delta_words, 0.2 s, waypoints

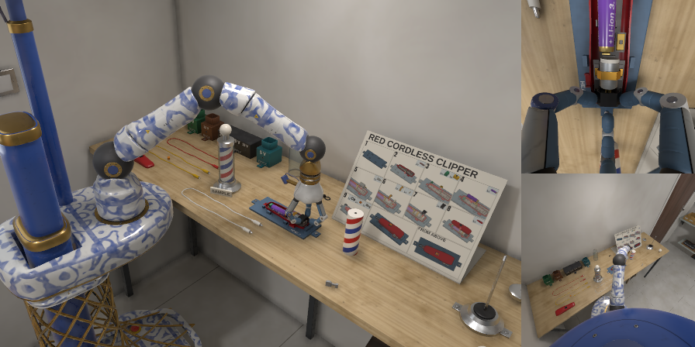R 152 841 1117, 0 100 0, 95 0 33, 31, tips 0 -25 133, 22 14 133, -17 10 130. Base. Camera 872, 1 52 86, 100 -1 0

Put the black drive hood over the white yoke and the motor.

R right 1 down 1 tipaway 0 close 15t500504498i497494497m500500500 B500500500
